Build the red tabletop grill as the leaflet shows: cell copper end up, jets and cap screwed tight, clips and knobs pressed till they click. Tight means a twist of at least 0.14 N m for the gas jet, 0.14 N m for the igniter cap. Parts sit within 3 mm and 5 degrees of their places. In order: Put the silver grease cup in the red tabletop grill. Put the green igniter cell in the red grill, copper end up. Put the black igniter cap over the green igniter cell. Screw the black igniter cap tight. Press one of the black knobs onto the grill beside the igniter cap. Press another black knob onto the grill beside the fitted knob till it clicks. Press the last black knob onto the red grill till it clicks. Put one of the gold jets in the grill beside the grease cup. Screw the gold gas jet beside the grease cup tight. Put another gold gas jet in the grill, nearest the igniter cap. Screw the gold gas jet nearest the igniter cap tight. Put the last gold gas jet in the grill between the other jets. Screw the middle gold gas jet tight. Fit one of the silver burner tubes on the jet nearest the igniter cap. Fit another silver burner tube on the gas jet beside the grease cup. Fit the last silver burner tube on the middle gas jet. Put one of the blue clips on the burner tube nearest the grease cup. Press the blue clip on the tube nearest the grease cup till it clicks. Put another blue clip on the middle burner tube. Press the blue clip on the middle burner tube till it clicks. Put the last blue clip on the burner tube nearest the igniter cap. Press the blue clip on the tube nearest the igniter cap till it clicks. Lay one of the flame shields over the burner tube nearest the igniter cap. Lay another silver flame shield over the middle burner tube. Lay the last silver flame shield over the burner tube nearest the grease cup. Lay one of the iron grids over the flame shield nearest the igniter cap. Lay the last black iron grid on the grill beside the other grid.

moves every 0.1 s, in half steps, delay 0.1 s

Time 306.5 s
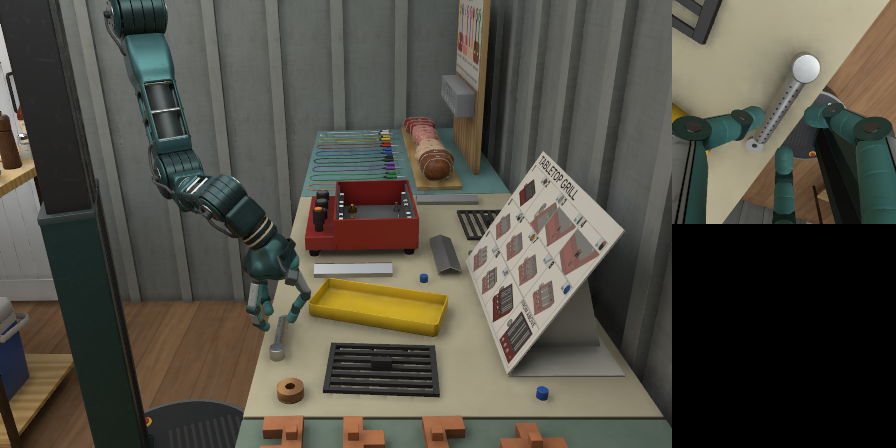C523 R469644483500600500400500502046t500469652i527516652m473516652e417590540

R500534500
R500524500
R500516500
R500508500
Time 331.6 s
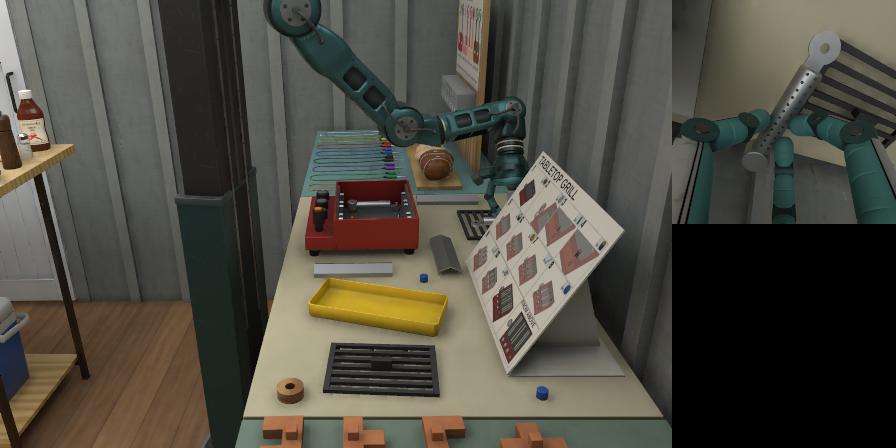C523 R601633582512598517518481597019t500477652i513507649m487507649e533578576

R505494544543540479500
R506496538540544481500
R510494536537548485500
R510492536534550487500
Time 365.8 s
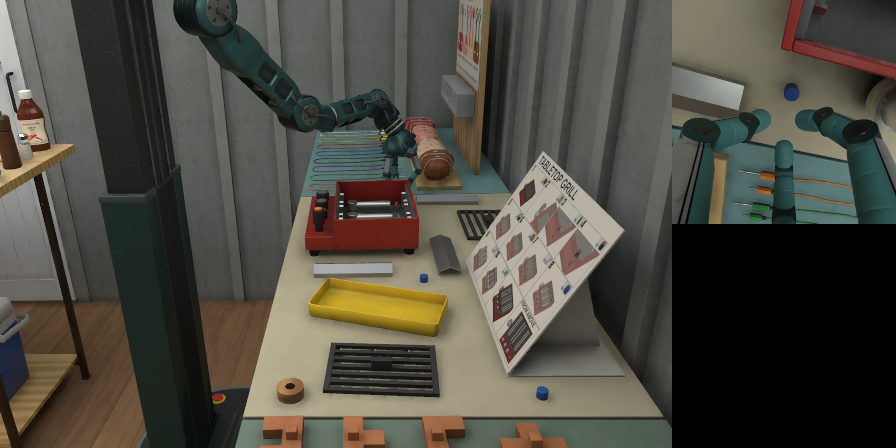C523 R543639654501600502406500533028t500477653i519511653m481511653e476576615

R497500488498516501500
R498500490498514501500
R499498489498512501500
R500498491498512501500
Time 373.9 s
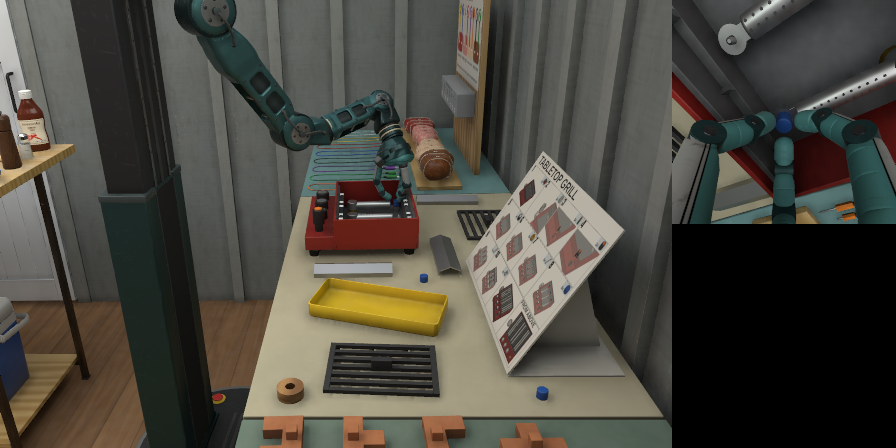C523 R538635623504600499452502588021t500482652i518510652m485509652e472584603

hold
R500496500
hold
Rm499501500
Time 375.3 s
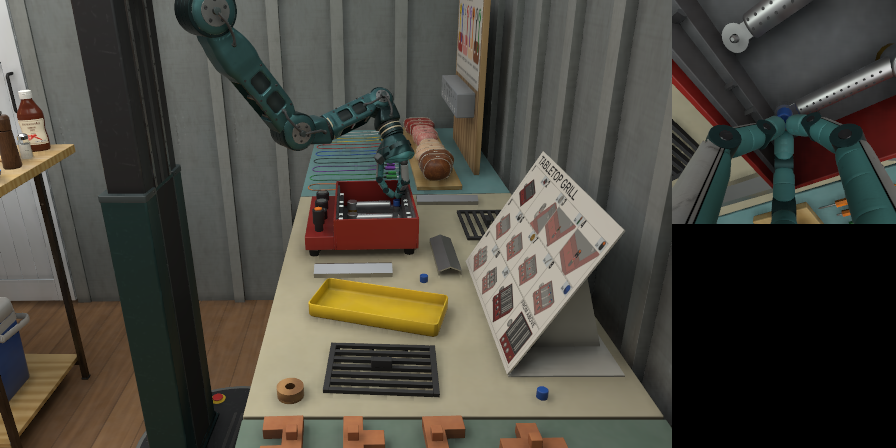C523 R538634623504600499452502588002t500493653i509505653m492505653e472584603

R500512500i495497500
R500518500t500505497i495497497m507496496
R501520502t500506497i495497496m507496496
R500524500t500506497m507496496
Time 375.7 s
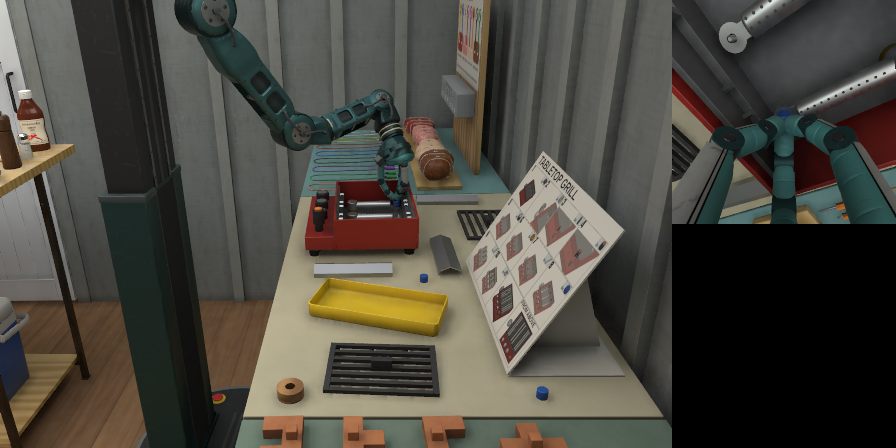C523 R538635623504600500452502588000t500493653i508505653m493504654e472584603

R501528497i494497497
R501530497t500508497i492495496m510494495
hold
hold
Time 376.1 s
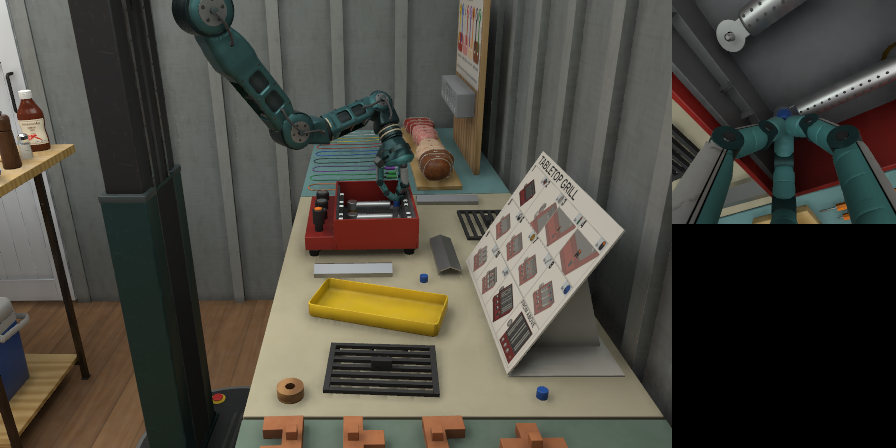C523 R538636624505600500452503588000t500494653i508505652m493504654e473583603

hold
R501514497
R501498497t500502498i496498497m505497496
R501478497t500493499i504502499m496502498
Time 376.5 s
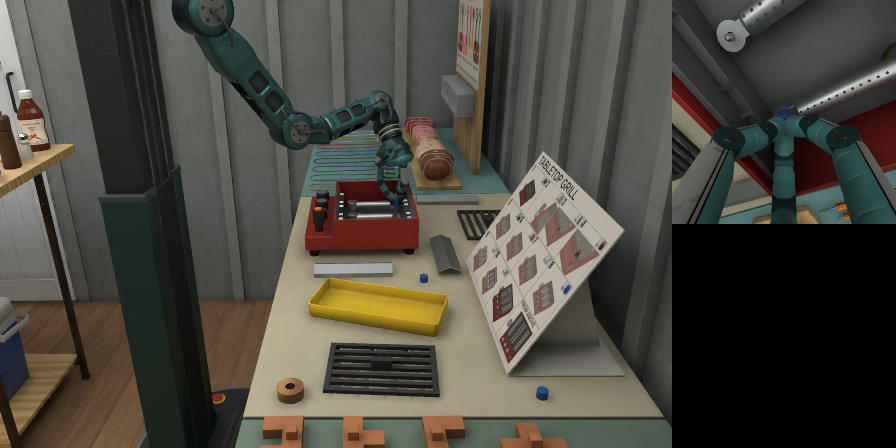C523 R538636624505600500452503588000t500494653i508504653m493504654e472584603

R501454497t500487499i510506500m490506499
R499430494502500499500t500487500
R501420482
R513436448500498500500t500497500
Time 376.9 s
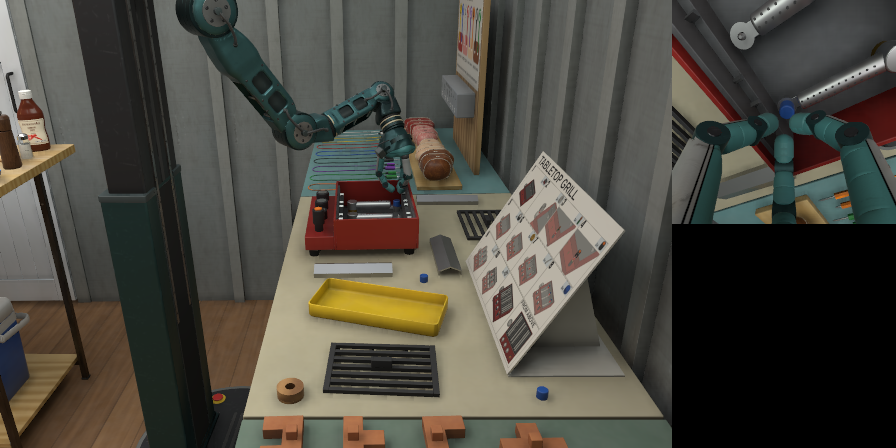C523 R538628623504600500452502588017t500483652i515508652m486508652e473583603

R523462412
R525484387
R522492380501500502500
R515498381
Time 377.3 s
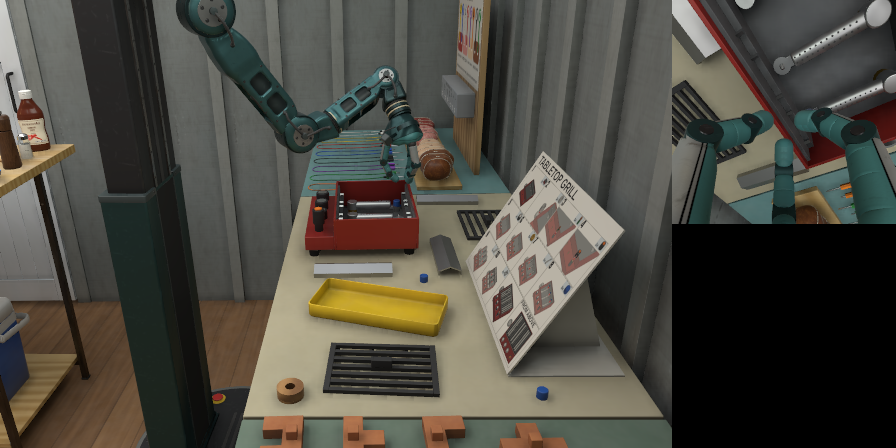C523 R542618607504600500451502587024t500480652i517510653m483510653e475584597

R514500381499502503500
R512504382
R512506382
R509510381498502501500
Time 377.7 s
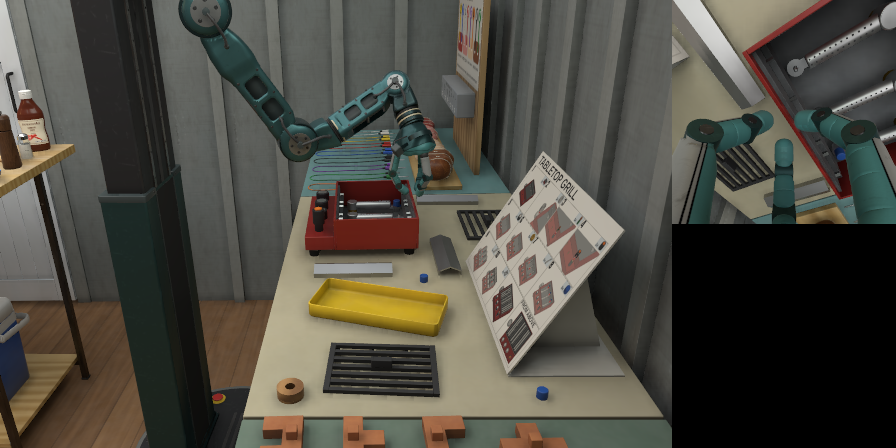C523 R545618582502600501452501588024t500480652i518510653m483510653e476586586

R507516382
R502526385
R497536389498500501500
R495542399
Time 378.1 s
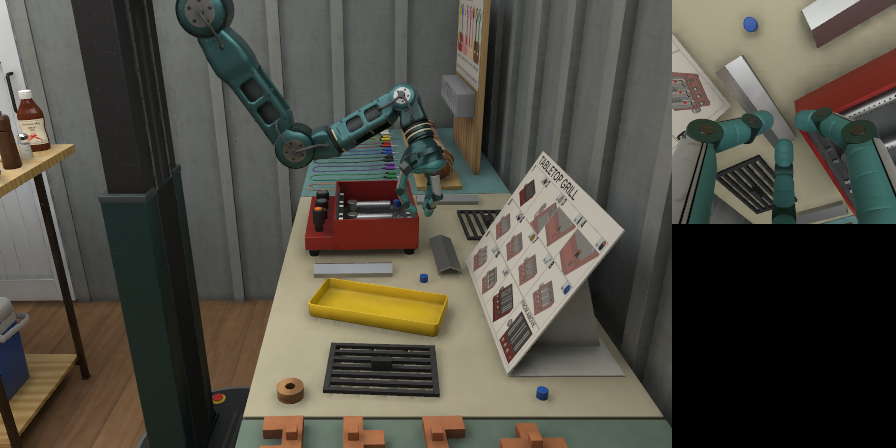C523 R546622554501600500453500588024t500480652i518510653m483510653e475587573

R495546412
R494550430
R494550450
R496544473500500500500
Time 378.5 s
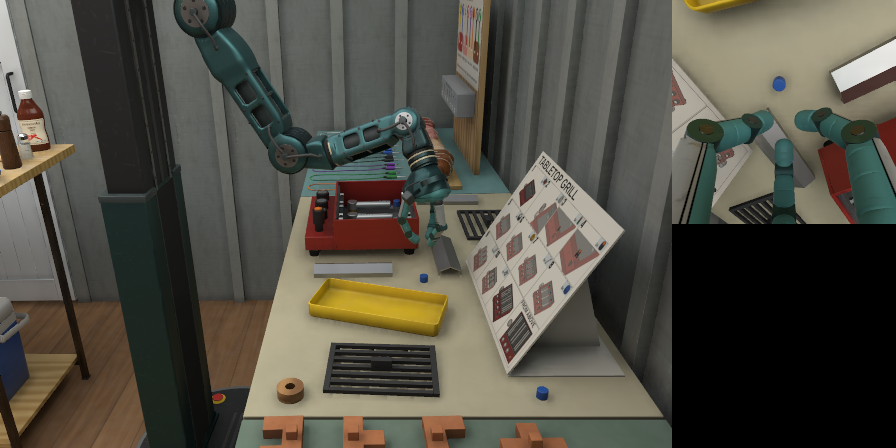C523 R545631539500600500452500588024t500480652i518510653m483510653e474587568

R498536490
R499522498
hold
hold
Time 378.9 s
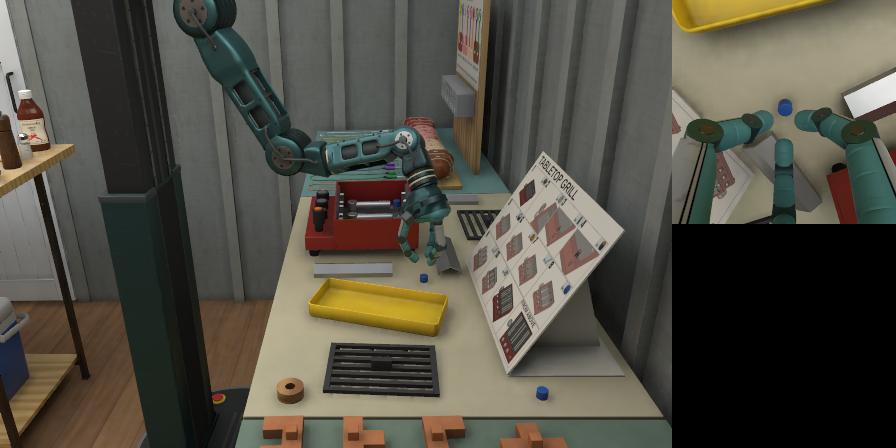C523 R545638535500600500452500588024t500480652i518510653m483510653e473587567

hold
R499522503t500498500i502501500m498501500
R498542505
R498546505t500498500
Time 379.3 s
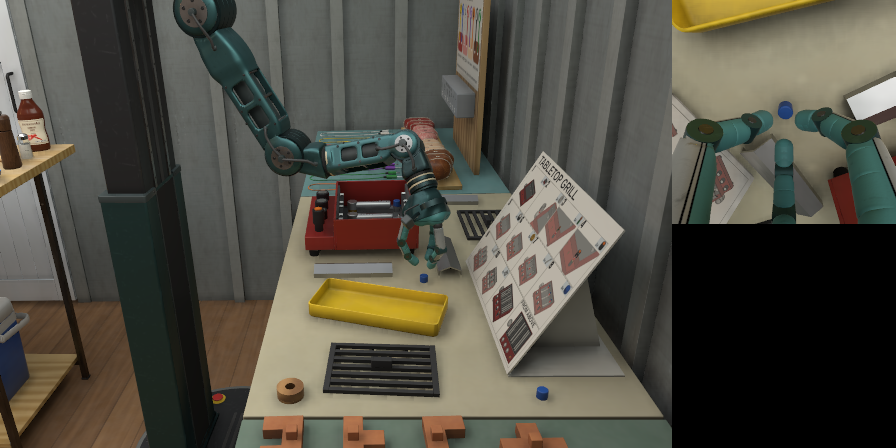C523 R544643535500600500452500588026t500478652i519511653m482511653e472588567

R501534502
R500524500498500501500
R499516498
R500508500
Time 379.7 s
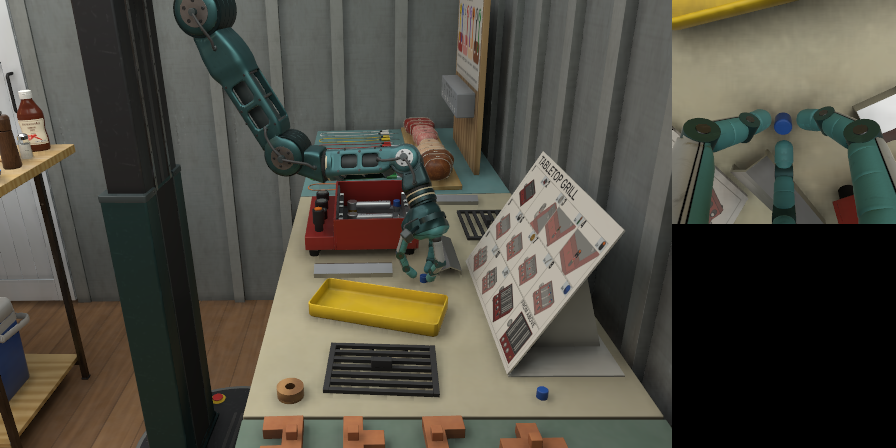C523 R544648535500600500452500588028t500478652i519511653m481511653e472588567

hold
hold
Rt500502500i497498500m503498500
Rt500505500i495497500m505497500
hold
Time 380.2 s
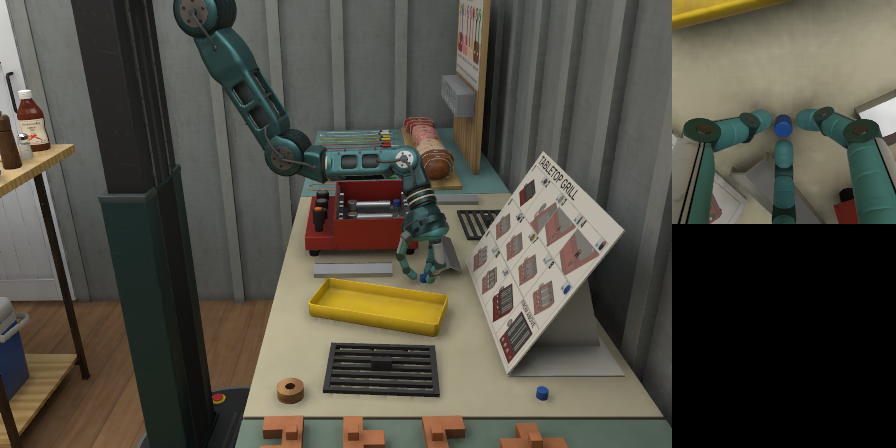C523 R544649535500600499452500588026t500479652i518511653m482510653e472588567

Rt500505500i495497500m505497499
Rt500505500i495497500m505497499
Rt500505500i495497500m505497500
Rt500502499i497498498m503498498
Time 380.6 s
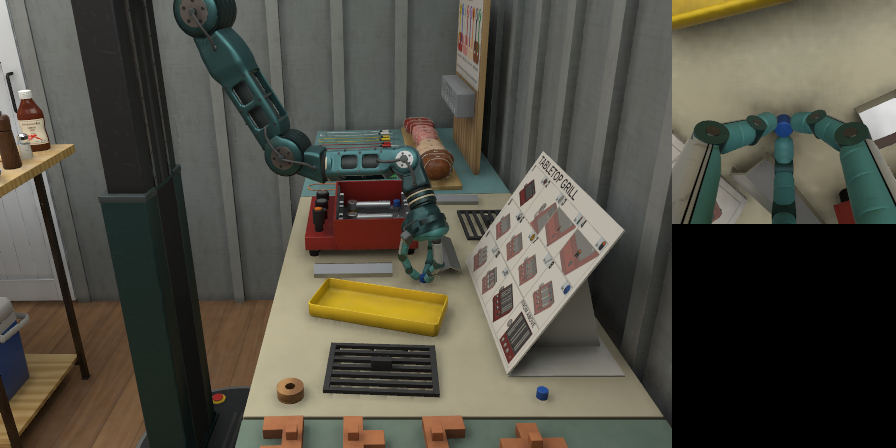C523 R544649535500600499452500588015t500484653i514508653m487508653e472588567

Rt500504497i493496495m507496495
Rt500508495i489494493m511494493
hold
R500496500
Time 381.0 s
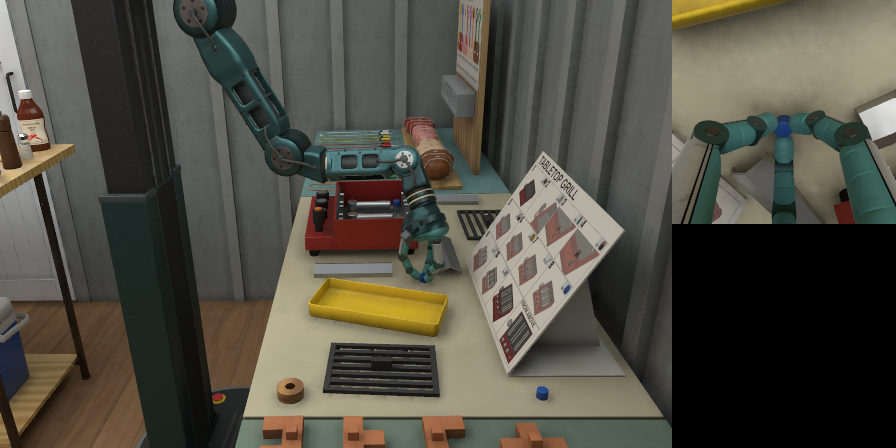C523 R544649535500600499452500588013t500484652i512507652m488507652e472588567

R500478500
R500456500
R503434505499500498500
R504420518497500499500
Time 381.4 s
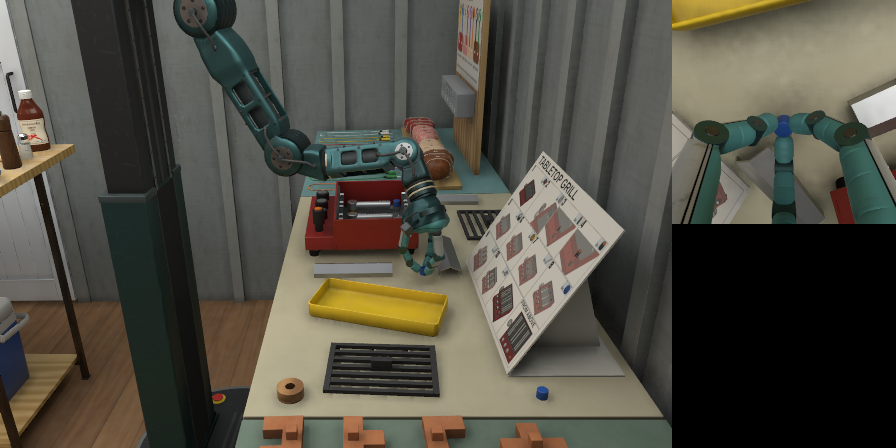C523 R544643535500600499452501588013t500484652i512507652m488507652e472588567

R509416549495500498500
R514422577494500496500
R514430597
R510436603497500499500
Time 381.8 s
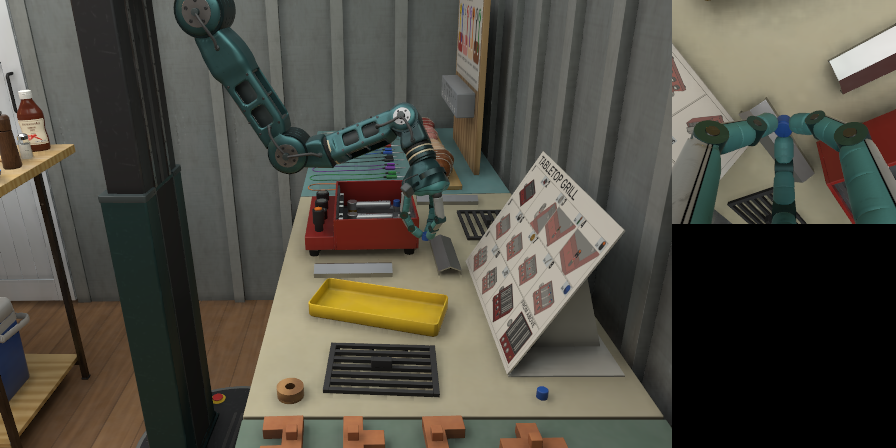C523 R547626547503600496452505588013t500484652i512507652m488507652e473588571

R501444607
R492458612500500500500
R482474614502500499500
R477488616
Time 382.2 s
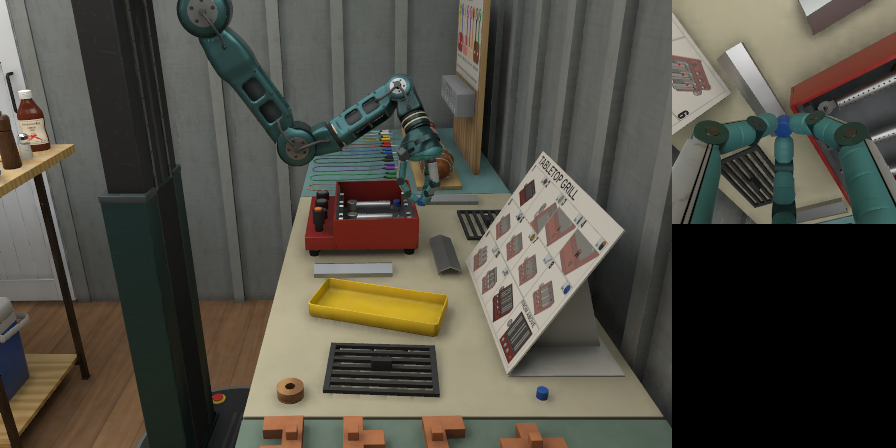C523 R546615570504600494453507588013t500484652i512507652m488507652e476586581

R469500615504500500500
R469510614505500502500
R470530597508498503500
R474546578
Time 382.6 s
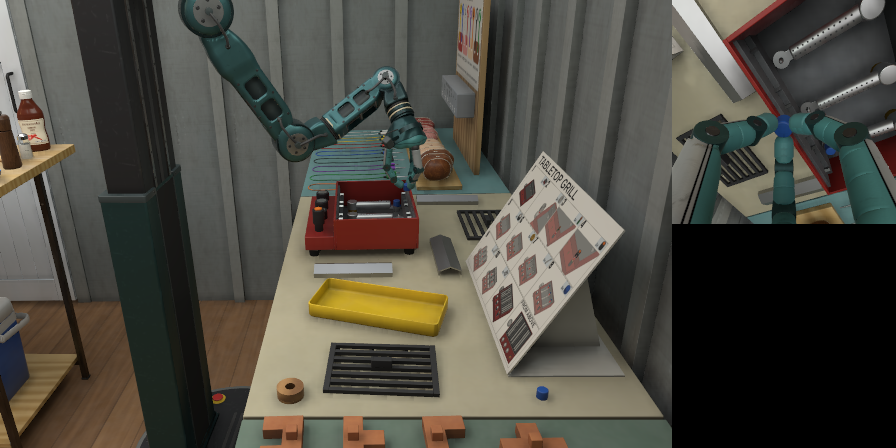C523 R540617596504600498452504588013t500484652i512507652m488507652e472587592

R483560545505500502500
R492564517
R498558501
R499544498
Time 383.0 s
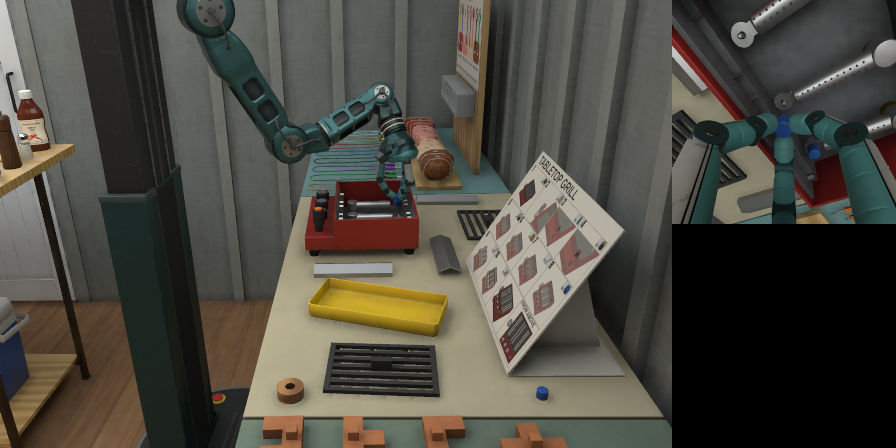C523 R537628602503600499452502588013t500484652i512507652m488507652e469589593

R502522499
hold
R500500500
hold
hold
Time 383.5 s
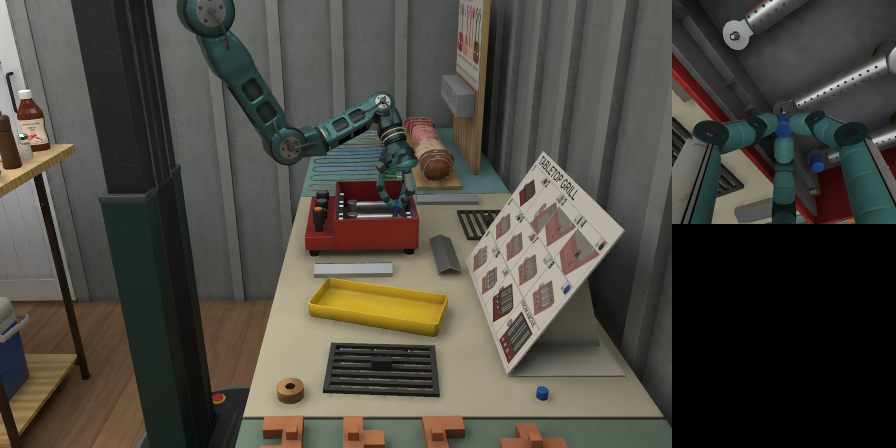C523 R537633602503600500452502588013t500484652i512507652m488507652e468589592

R500508500
R500516500
R499518498
R500514500
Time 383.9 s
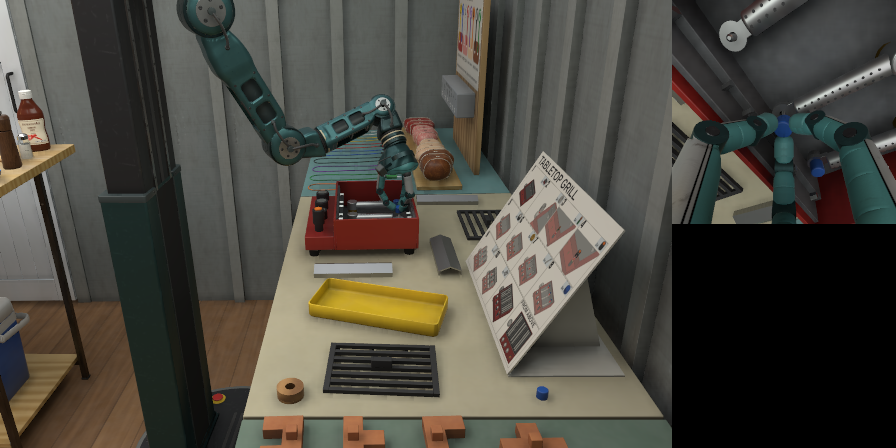C523 R537635602503600500452502588013t500484652i512507652m488507652e467589592

R500510500
R500508500
Rt500508496i490493494m509493495
Ri490493494m509493495
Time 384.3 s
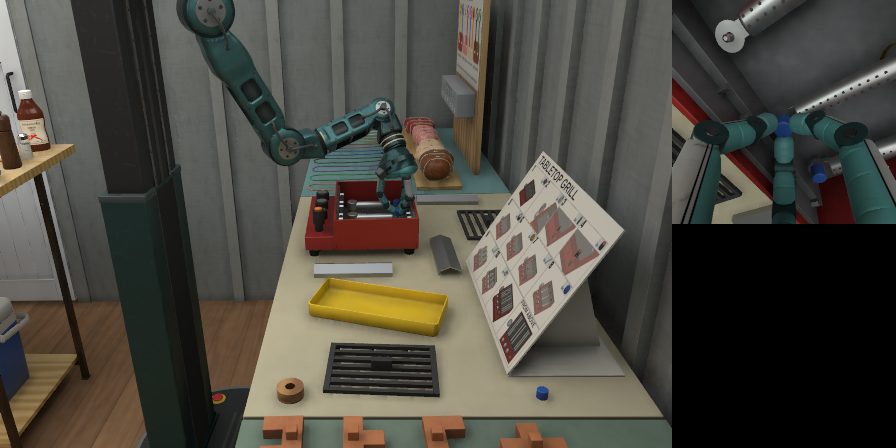C523 R537637602503600500452502588013t500484652i512507652m488507652e467590592

Ri491493495m509493495
Ri491493495m509493495
Rt500506497i493495496m507495496
Rt500502499i498498499m502498499
Rt500499500i501500500m499500500
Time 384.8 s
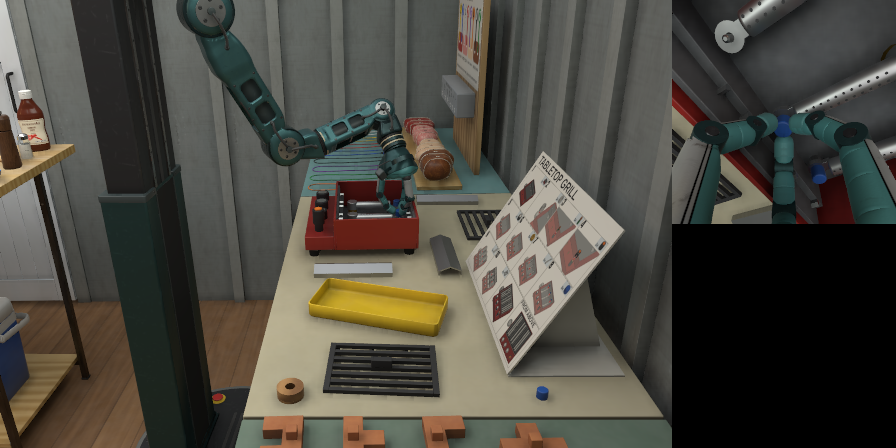C523 R537637602504600500452502588013t500484652i512507652m488507652e467590592

Rt500499500i501501500m499501500
Rt500498500i502501500m498501500
hold
R500500500
